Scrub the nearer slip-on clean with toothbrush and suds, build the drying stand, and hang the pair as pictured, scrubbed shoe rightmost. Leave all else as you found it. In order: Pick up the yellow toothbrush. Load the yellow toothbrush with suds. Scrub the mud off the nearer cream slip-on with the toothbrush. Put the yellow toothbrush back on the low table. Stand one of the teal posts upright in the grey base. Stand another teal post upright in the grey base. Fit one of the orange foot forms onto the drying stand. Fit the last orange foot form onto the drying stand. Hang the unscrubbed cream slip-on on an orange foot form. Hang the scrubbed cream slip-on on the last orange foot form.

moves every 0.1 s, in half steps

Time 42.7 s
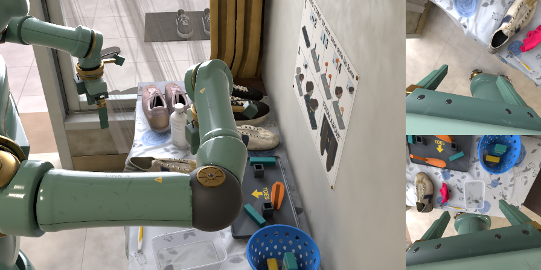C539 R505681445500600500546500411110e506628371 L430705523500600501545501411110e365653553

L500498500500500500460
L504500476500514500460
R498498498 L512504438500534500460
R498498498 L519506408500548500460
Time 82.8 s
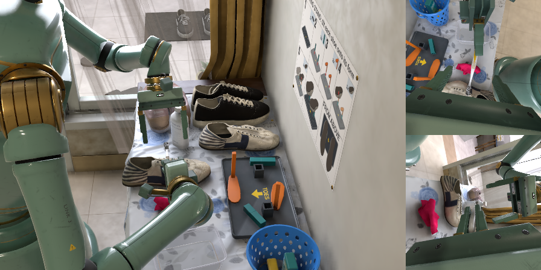C539 R480711480468528590491404527010e447690379 L479703494511585448401506488090e430688572

L500502498500500498460
L500512494500500500460
L502522488500498500470
L502530484
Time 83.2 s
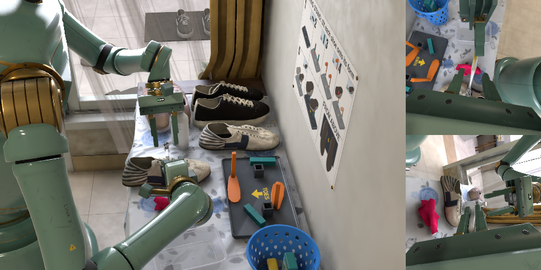C539 R480711480468529590491404527010e447690379 L480706493512585448401506487040e430689571

L502532484e484520476
L502530484
L502528486
L500522488
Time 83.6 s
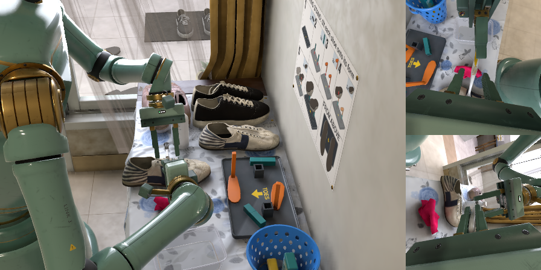C539 R480711480468529590491404527010e447690379 L480713489512585448401506487040e427692566

L500514492
hold
hold
hold
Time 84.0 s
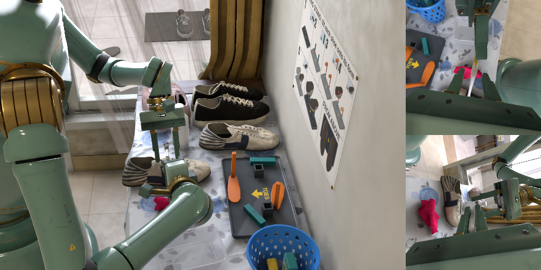C539 R480711480468529590491404527010e447690379 L480715488512585448401506487040e426693565

hold
L500500500500500500460
hold
hold
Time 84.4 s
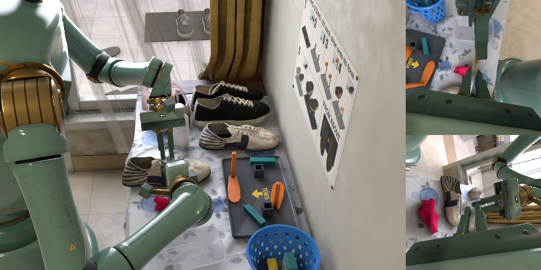C539 R480711480468529590491404527010e447690379 L481715488512585448401506487011e426693565

hold
hold
hold
R498500500500500500530
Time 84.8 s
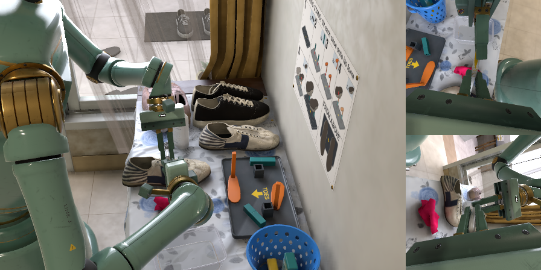C539 R480711480468529590491404527010e447690379 L480715488512585448401506487011e426693565

hold
hold
hold
hold
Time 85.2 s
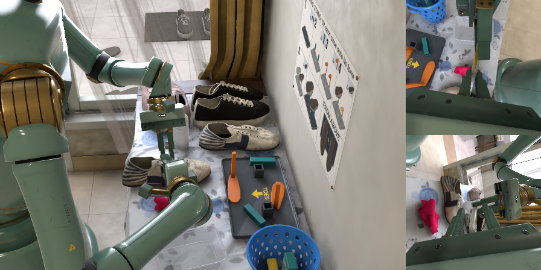C539 R480711480468529590491404527040e446690379 L481715488512585448401506487011e426693565

hold
R506494484
R514484458
R520478438 L498500498
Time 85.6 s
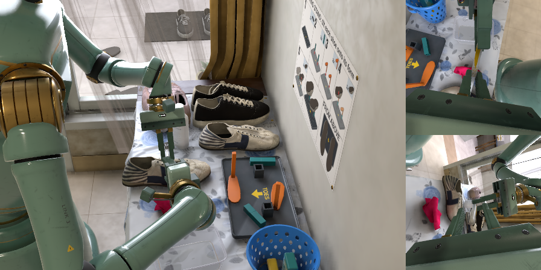C539 R481710476468529590491404527040e447688376 L481715488512584448401506487011e426693565

R524476432 L494500498
R522480440 L484504488506500502500
R514484456 L468510474514502504500
R508492474 L450518458524506506500
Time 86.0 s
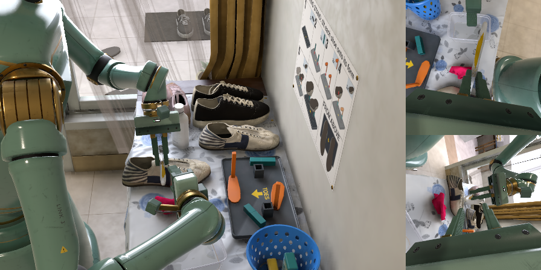C539 R486705463468529590491404528040e447681369 L476717484510588454401505488011e427693563

R502496490 L434524446532508508500e532502446
L434538446530508510500e522506438
L446556458524506508500e502512446
L466576474516504504500
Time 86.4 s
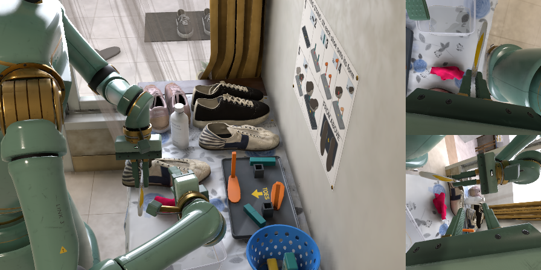C539 R486705462468529590491404527040e447680368 L463727474502596472400501494011e431695552

L482594486508502502500
L494602496
L498598500
L500580502
